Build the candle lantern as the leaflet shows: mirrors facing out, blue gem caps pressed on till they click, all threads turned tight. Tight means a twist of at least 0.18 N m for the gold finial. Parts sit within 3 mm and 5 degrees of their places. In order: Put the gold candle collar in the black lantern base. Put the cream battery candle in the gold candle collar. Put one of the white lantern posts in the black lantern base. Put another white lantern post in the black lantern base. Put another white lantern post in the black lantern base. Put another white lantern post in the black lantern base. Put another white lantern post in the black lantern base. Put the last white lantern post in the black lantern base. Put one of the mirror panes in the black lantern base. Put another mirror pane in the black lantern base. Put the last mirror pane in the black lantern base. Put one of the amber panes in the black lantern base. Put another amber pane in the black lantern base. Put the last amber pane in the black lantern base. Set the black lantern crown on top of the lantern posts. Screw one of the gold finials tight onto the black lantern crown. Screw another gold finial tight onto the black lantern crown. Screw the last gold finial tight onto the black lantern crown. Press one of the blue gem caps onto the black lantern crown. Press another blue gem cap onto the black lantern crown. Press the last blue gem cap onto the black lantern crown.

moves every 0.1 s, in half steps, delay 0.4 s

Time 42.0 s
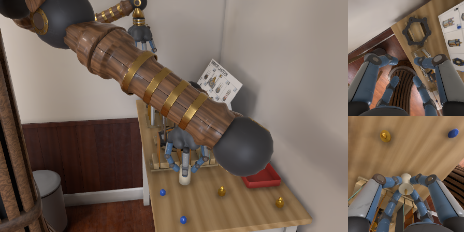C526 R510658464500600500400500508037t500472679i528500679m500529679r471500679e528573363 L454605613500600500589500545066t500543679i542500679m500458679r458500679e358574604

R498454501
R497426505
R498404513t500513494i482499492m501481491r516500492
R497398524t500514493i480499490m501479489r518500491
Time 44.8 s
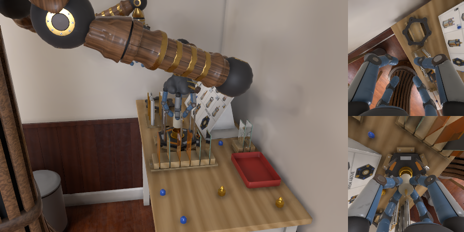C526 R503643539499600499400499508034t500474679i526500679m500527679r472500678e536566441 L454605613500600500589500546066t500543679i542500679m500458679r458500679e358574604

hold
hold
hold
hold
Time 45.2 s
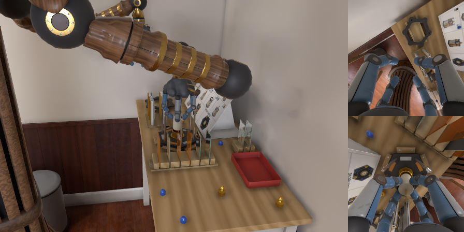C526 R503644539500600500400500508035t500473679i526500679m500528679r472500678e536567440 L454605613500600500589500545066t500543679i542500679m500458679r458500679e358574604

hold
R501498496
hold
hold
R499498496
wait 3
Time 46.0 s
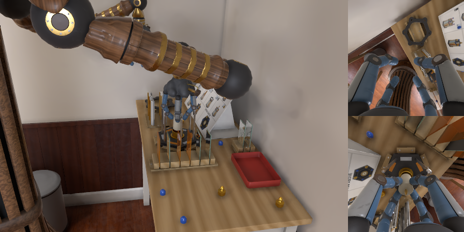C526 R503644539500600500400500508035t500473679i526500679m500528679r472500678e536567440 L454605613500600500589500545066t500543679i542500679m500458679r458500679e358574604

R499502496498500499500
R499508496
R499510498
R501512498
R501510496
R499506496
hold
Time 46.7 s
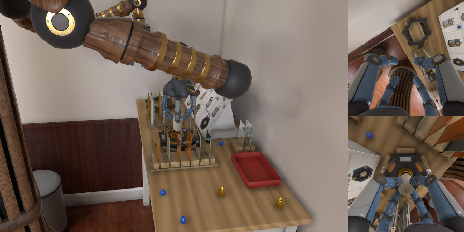C526 R503645539500600499400500508035t500473679i526500679m500528679r472500678e535567441 L454605613500600500589500545066t500543679i542500679m500458679r458500679e358574604

hold
hold
R499506498
R499518498e497504503
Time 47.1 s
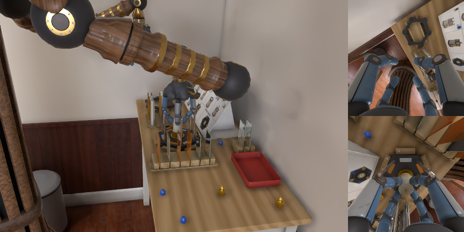C526 R503647539500600499400500508035t500473679i526500679m500528679r472500678e535568441 L454605613500600500589500545066t500543679i542500679m500458679r458500679e358574604

R499522496e497506503
R501518496t500512494i483500491r514499493e496508501
R501510496i484500492r513499494
R499502498
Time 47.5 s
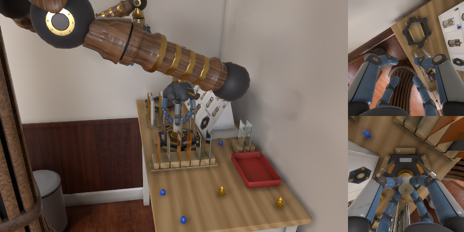C526 R503650539500600499400500508035t500473679i526500679m500528679r472500678e535569441 L454605613500600500589500545066t500543679i542500679m500458679r458500679e358574604

R499500498
Ri483500491r514499493
Rt500510495i486500493m501486493r512499494 L498496499
Rt500503498i495500498m500495498r504500498 L487482498500494500500e490478509
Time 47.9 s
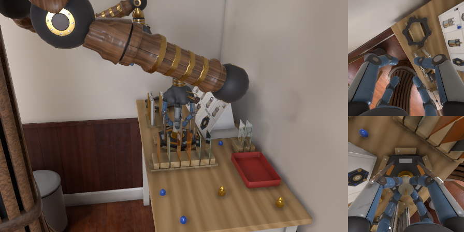C526 R503652539500600499400500508035t500473679i526500679m500528679r472500678e534570441 L454605613500600500589500545066t500543679i542500679m500458679r458500679e358574604

R499498498t500499500i501500500m500501500r499500500 L472470496500482500500e472456517
Rt500499500i501500500m500501500r499500500 L443466496500464500500e436444517
Rt500498500i502500500m500502500r498500500 L411468495500446500500e403434512
Rt500498500i502500500m500502500r498500500 L394474496498434499500e380418504
R499494496t500494500i506500500m500505500r495500500 L388482496498430499500e373404494
R499476496t500495500 L386488494498430501500e373400481
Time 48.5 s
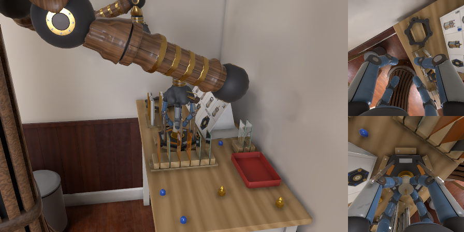C526 R504652539500600499400500508038t500472679i528500679m500529679r471500678e534569441 L450601613500600500584500554066t500543679i542500679m500458679r458500679e350566607

R501454498t500497500i504500500m500503500r497500501 L390492495498430501500e383400470
R501428498i501500500r500500501 L396500495496434501500e394426460
R499408498 L407508494496442501500e414476455
R500404500r501500500 L434516497498460501500e444506465
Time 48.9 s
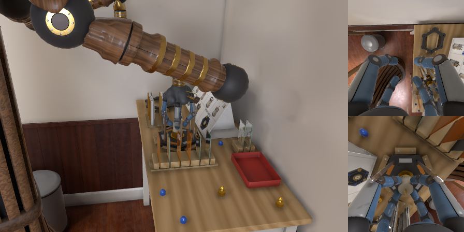C526 R503651539500600499400500508045t500468679i532500679m500532679r468500678e535569441 L426596613501600501547499588066t500543679i542500679m500458679r458500679e321547605

R497408503500504500500 L464522498500478500500
R490432509500520500500 L487516500500490500500
R478462519500538500500
R466486533500560500500e479506548
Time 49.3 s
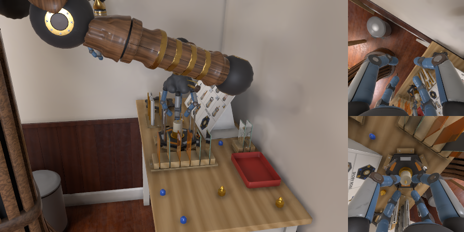C526 R503634539501600499400501508049t500466679i534500679m500534679r466500679e538560441 L405597612500600500502500600066t500543679i542500679m500458679r458500679e301538596

R454502543500578500500e470516559 L499496496
R449508544500586500500e463528559
R448508543500588500500e460532556
R450508544502588499500e460526556
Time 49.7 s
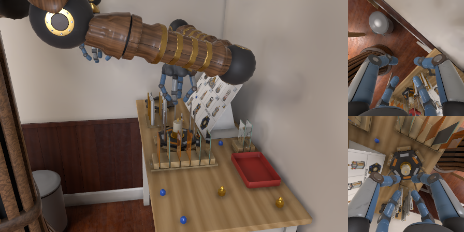C526 R500622543501600500405501530049t500466679i534500679m500534679r466500679e537558447 L402600612501600500495500600066t500543679i542500679m500458679r458500679e300540594

R450510544502588499500e458526554
R450510544502588499500e453526554
R450512544502586499500e452526550
R452514543502582499500e452526548
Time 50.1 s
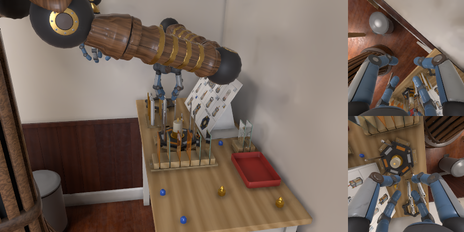C526 R489623553500600499444501583049t500466679i534500679m500534679r466500679e528564460 L402600612501600500495500600066t500543679i542500679m500458679r458500679e299540594

R456518540502578499500e452526543
R460524535501570498500e454524536
R466528527502560499500e460524528
R480522516504536499500 L499498496
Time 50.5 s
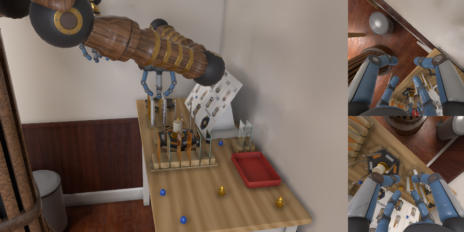C526 R478626564500600499508501600049t500466679i534500679m500534679r466500679e518570471 L402600612500600500495500600066t500543679i542500679m500458679r458500679e300540595

R493512504504514499500
R497504497
R501500496
hold
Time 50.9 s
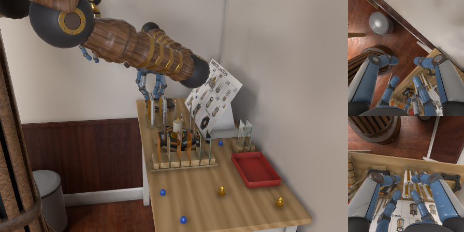C526 R470632572500600499555501583049t500466679i534500679m500534679r466500679e510574477 L402600612501600500495500600066t500543679i542500679m500458679r458500679e300540595

R499498498
hold
hold
hold
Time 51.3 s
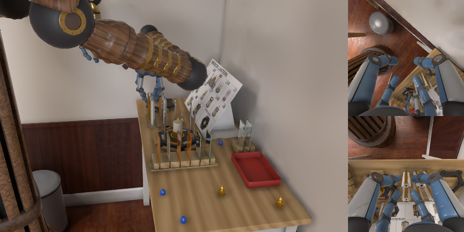C526 R470633572500600500558500582049t500466679i534500679m500534679r466500679e510575477 L402600612501600500495500600066t500543679i542500679m500458679r458500679e300540594

hold
L501498496
L500498494
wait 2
R499514496
R499528498
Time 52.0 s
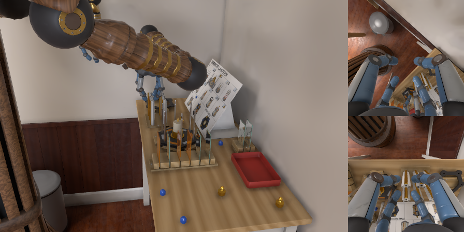C526 R470633572500600500557500582049t500466679i534500679m500534679r466500679e510575477 L402600612501600500495500600066t500543679i542500679m500458679r458500679e300540594

R499530498
R499524496
R501514496
hold
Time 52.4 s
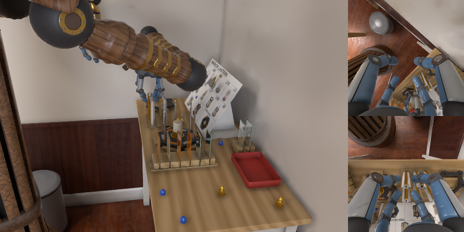C526 R470637572500600500557500582049t500466679i534500679m500534679r466500679e509577476 L402600612501600500495500600066t500543679i542500679m500458679r458500679e300540594

hold
hold
Rt500506500i494500500m500494500r506500500
hold
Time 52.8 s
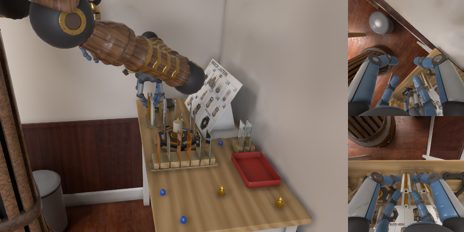C526 R470640572500600500557500582049t500466679i534500679m500534679r466500679e509578476 L402600612501600500495500600066t500543679i542500679m500458679r458500679e300540594

R497498497t500506500i494500500m500494500
Rt500506499i494500499m500493499r506500499
Rt500506499i494500499m500498499r501500499
R501498498t500505500i494500500
Rt500504500i495500500r500501500
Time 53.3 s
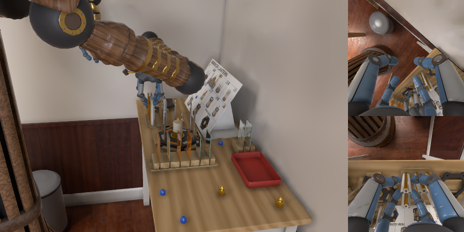C526 R470640572500600500557500582038t500472679i529500679m500529680r471500679e509578476 L402600612501600500495500600066t500543679i542500679m500458679r458500679e300540594

Rt500504500i495500500
Rt500505500i494500500r500501500
Rt500504500i495500500
Rt500505500i495500500
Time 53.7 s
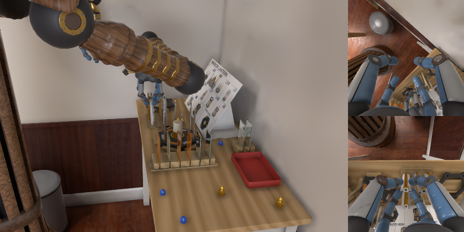C526 R470640572500600500557500582030t500478679i522500679m501528679r472499679e509578476 L402600612501600500495500600066t500543679i542500679m500458679r458500679e300540594

Rt500505500i494500500
Rt500505500i494500500
Rt500501500i494500499
Rt500503498i494500497m500494498r506500498
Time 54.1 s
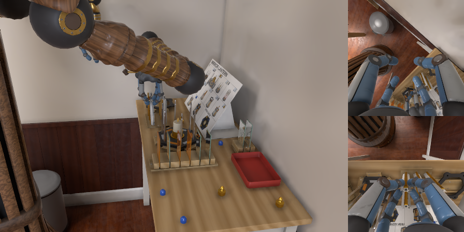C526 R470640572500600500557500582025t500483679i517500679m501528679r472500679e509578476 L402600612501600500495500600066t500543679i542500679m500458679r458500679e300540594

Rt500510494i485500491m500484493r516500493
Rt500516490i477500484m500476487r525500487
Rt500517489i476500483m499475486r527500485
R499486496
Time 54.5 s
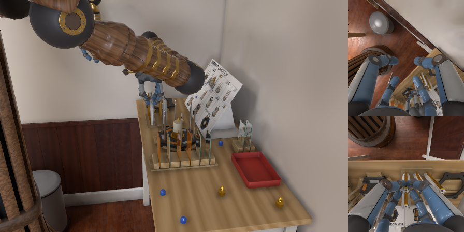C526 R470640572500600500557500582022t500486679i512500680m500528679r471500679e509578476 L402600612501600500495500600066t500543679i542500679m500458679r458500679e300540594

R499466496i478499484m497476486
R499442498500498500500e508470512
R501418496501496502500m496476486e513458515
R508402491500488500500e520448513
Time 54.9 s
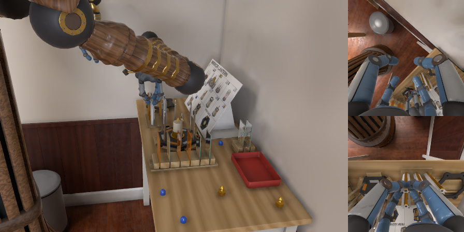C526 R470639572500600500557500582017t500488678i510501678m502525678r473500678e509578476 L402600612501600500495500600066t500543679i542500679m500458679r458500679e300540594

R518400484498474501500e540416509
R530406474498458501500e556392498
R542416467498442501500e555404482
R551426460499430502500t500515491i479498486r526501485
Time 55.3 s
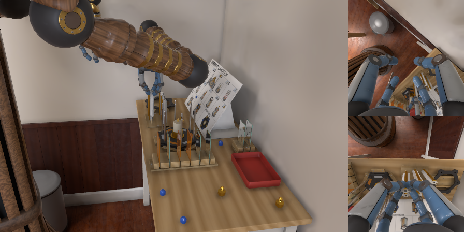C526 R471623572500600501553499585017t500488677i510501677m501525678r473500678e513570477 L402600612501600500495500600066t500543679i542500679m500458679r458500679e299540594

R557440454499422502500
R559452453498416501500e543450456
R559464453498414499500m495476487r526502485e548410452
R561470453498416501500e545408449
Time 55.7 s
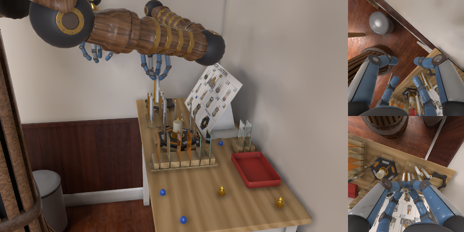C526 R479604565500600500514499599017t500488677i510501677m501525678r473500678e525551473 L402600612501600500495500600066t500543679i542500679m500458679r458500679e300540594

R559474451498418501500e535450448
R559478453498418501500e527480450
R559480453498418501500e524486449
R559480453500418500500e523488449
